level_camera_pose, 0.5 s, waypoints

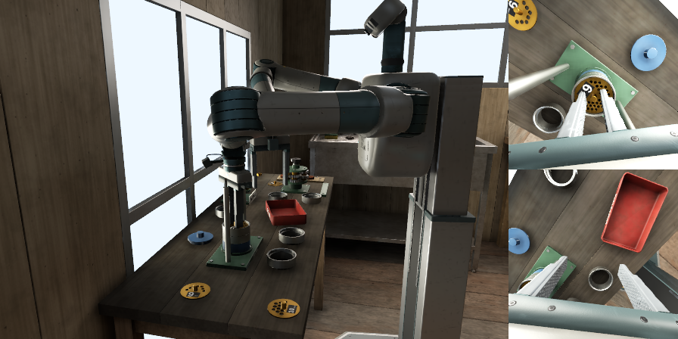R 51 345 1261, 0 100 0, 96 0 27, 100. L -62 420 1087, 1 100 0, -51 0 86, 28. Base. Camera 1323, 0 23 97, 100 1 0
R513586565500600500596500527100 L485605522501600500449500586028 B500500500

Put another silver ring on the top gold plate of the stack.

R509585578 L488593522
